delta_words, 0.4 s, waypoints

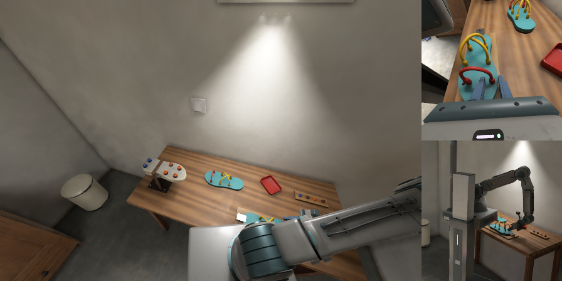R 374 778 216, -74 63 22, 29 1 96, 28. Base. Camera 826, 0 70 72, 100 0 0

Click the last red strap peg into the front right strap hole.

R right 18 up 18 near 11 tipaway 0
